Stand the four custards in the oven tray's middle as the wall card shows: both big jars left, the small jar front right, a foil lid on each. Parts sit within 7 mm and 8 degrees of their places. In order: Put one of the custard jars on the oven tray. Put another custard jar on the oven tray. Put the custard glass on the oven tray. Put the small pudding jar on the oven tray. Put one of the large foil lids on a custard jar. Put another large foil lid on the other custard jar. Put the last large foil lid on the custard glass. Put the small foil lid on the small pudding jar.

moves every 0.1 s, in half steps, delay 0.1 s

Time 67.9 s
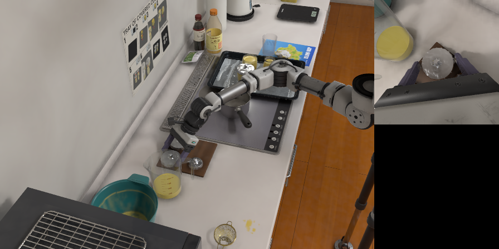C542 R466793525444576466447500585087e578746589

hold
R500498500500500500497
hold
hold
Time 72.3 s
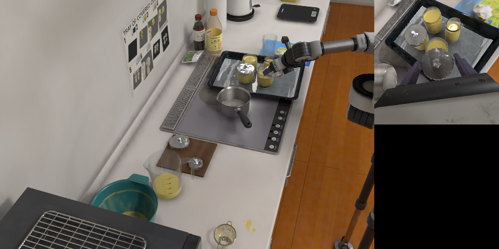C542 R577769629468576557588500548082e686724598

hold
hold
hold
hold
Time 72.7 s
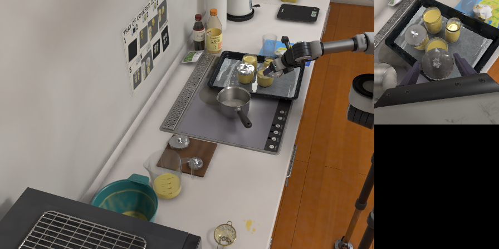C542 R577769629468576557588500548082e686724598

R490504520
R479510542
R472516552
R474520550
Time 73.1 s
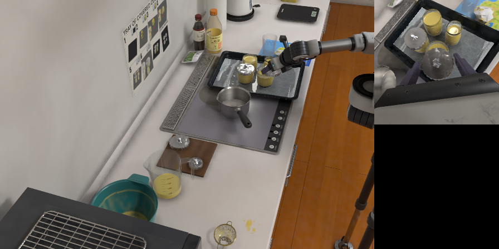C542 R574770635468576557588500548082e682726601

R484524533
R492524514503500500500e491506506
R498524503
R500520500500500500510
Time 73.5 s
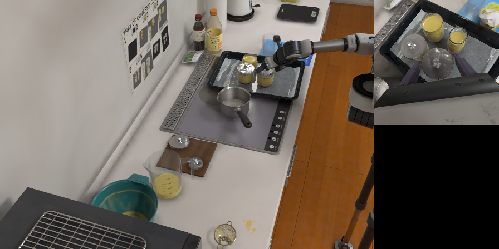C542 R571775641469575558588499548082e680728602

hold
R500504500
hold
hold
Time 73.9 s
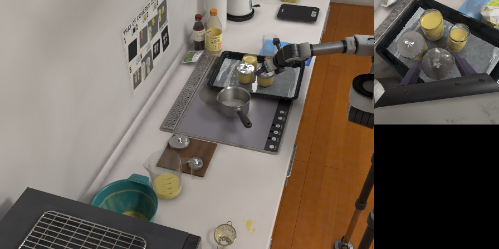C542 R571778641469576558588500548092e680729602

hold
hold
hold
R497478498
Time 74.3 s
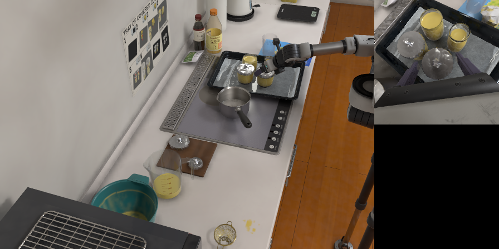C542 R571778641469575558588500548092e680729602

R491458491
R473450473500496500500
R453452456500490500500
R434470437500484500500
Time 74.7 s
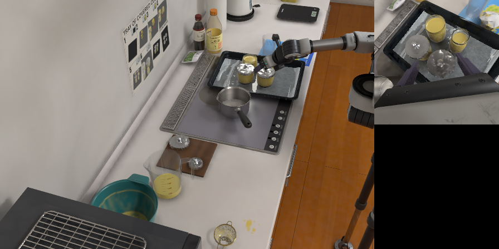C542 R566769637467575557586500550092e675724604

R423490426500482500500
R418502423500478500500e432490522
R416506422500474500500
R417508420500472500500
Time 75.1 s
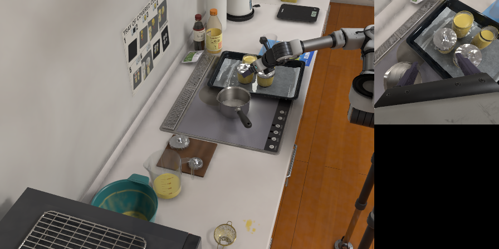C542 R550767621459575551578499563092e661722609

R417508420500472500500
R417508420500470500500
R417510420500468500500
R418510418500468500500
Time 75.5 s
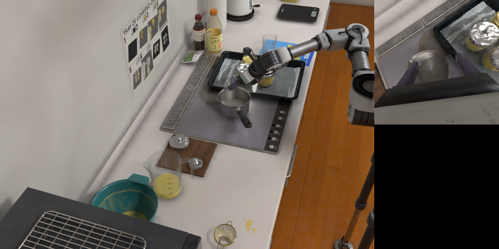C542 R531769603449576541562499578092e644723612

R418508418497468500500
R418508418497468500500e419506496
R418510418500468500500e417504492
R420516420500468500500e421508490
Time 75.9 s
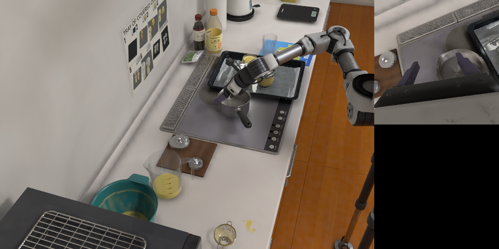C542 R513771586441576527542500591092e626724611

R422522421499470502500
R422526421499472502500
R423530422500474500500
R423530422500476500500
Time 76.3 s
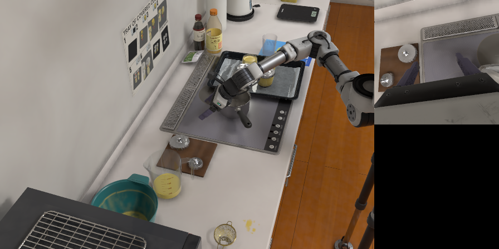C542 R495776568436576514521500598092e607728607

R425532426500480500500
R432528433499482502500
R442524443499486502500
R456518458500492500500
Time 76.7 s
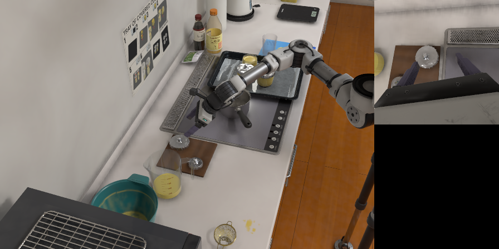C542 R480782553435576504506500600092e592733600

R471512472500496500500
R486506485
hold
hold
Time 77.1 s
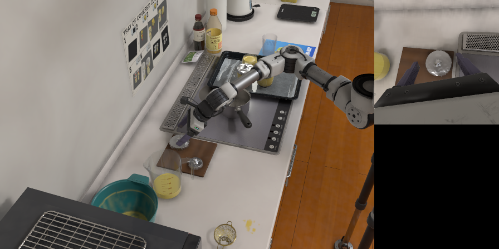C542 R474784547435576502503500600092e587735597

hold
hold
R496518499502494501500
R493536500502492501500
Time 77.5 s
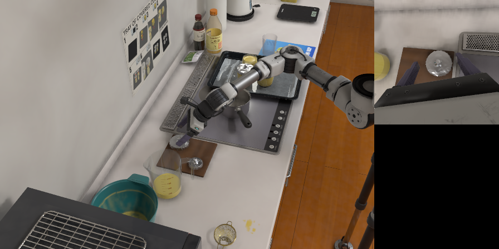C542 R474785547435576502503500600092e587736597

R494540501500494500500
R497532500
R499518502
hold
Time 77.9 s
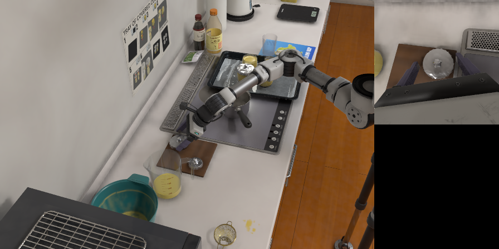C542 R473792548435576500499500600092e587740597

R500500500
R500500500500500500497
hold
R500500500
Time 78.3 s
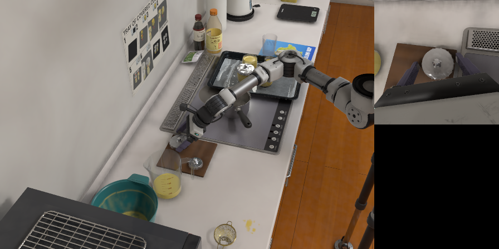C542 R473793548435576500499500600092e587740597

R500500500500500500496
hold
R500500500500500500497
hold
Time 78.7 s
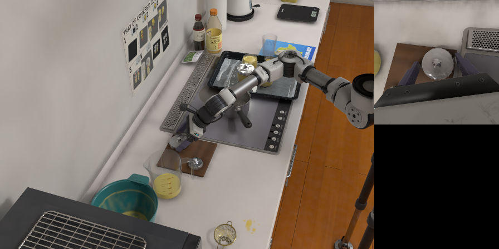C542 R473793548435576500499500600084e587740597

R500500500500500500497
hold
hold
hold
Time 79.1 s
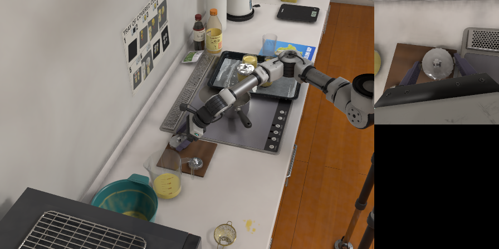C542 R473793548435576500499500600082e587740597

R500498500
R500494500
hold
hold
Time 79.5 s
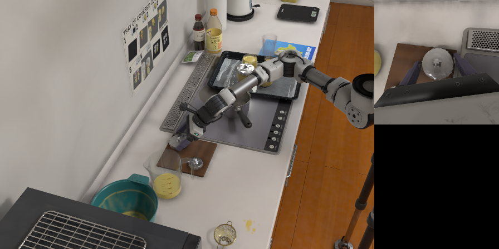C542 R473792548435576500499500600082e587739597

hold
R507484508500502500500
R514466518500504500500e521472513
R529454538500506500500
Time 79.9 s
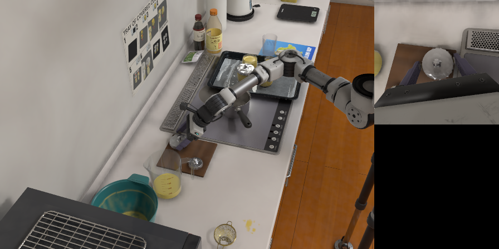C542 R474790549435576500500500600082e589737598

R543452556500510500500
R554456572500514500500
R561464576498518499500
R563468580498520499500
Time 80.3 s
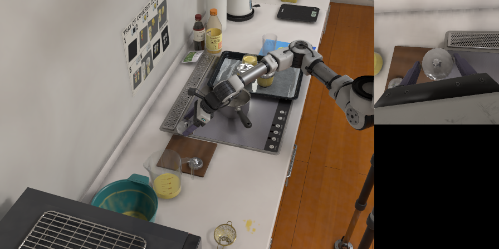C542 R484780562435576506509500600082e602731605

R563468583500522500500
R565470584500524500500
R563470583500526500500
R565476584501526498500
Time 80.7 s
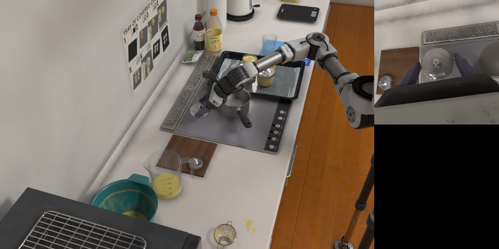C542 R498773580437576516526501597082e619727610

R566482585501528498500
R568488587500530500500e570482509
R568490587500530500500
R569492585500530500500
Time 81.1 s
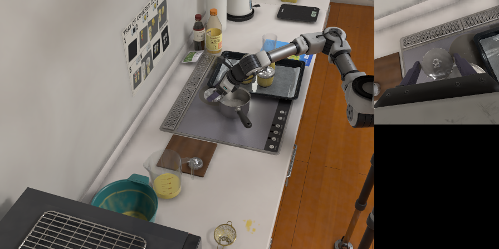C542 R513769598442576530546500589082e635723612

R569494585498530499500
R568490587501530498500
R568490587501528498500
R569492585500528500500
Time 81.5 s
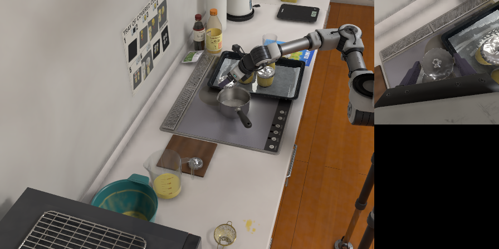C542 R529767617450576542564500577082e648723611

R569492585500528500500
R569494585500526500500e550494489
R569496585500524500500e547490487
R569500585500522500500e544496487
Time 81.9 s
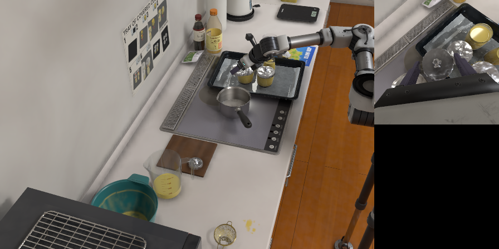C542 R544766635459576551578501562082e660722609

R569502582500520500500e543506489
R561506572500518500500
R551508562501514498500
R536508546501508498500
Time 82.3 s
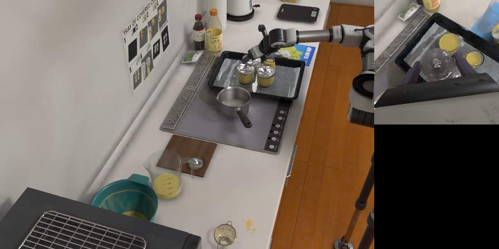C542 R558766652467576556586501551082e668723607

R525508530500504500500
R512506514500502500500
hold
R500500500
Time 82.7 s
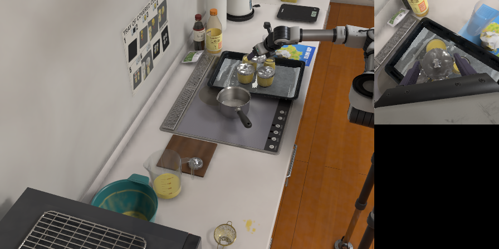C542 R563768658469576557588500548082e670724606

hold
hold
hold
hold
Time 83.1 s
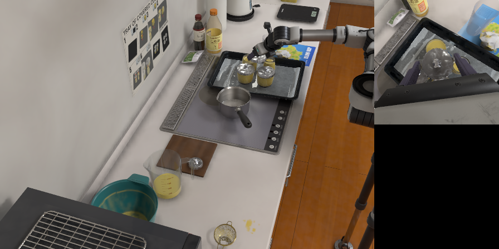C542 R563768658469576557588500548082e670724606

R487506521
R475512541
R468520551
R470522552
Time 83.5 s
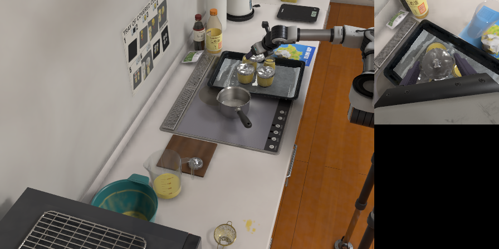C542 R559770664469576557588500548082e665726608

R480526535
R489528515
R498526503
R500520500500500500509
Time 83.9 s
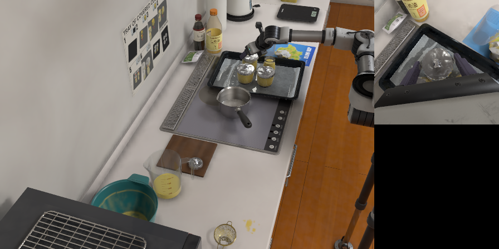C542 R556775670469576557588500548082e661730610

R500512500
hold
hold
hold
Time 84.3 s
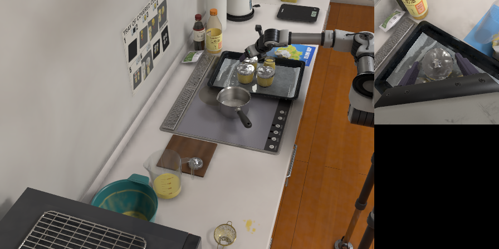C542 R556778670469576557588500548091e661731610

hold
R499480494
R497460488
R491452464500496500500
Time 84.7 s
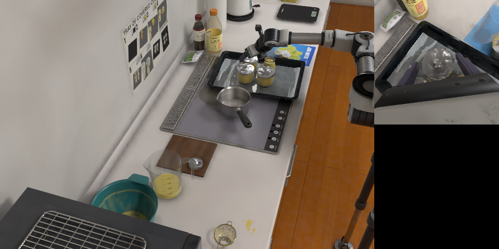C542 R555775669469576557588500548091e661729610

R485456439500492500474
R477472416501488498500
R472490403501484498500
R468500398500480500500
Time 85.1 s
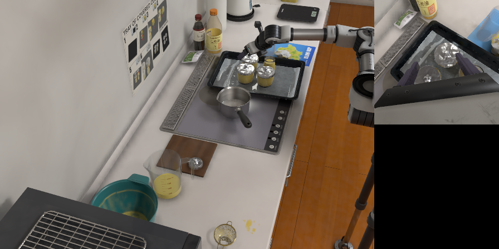C542 R551767654465576555584499554091e662724609

R468504395497478500500e496490499
R465506395498478499500
R465506395498476499500
R464506397498474499500
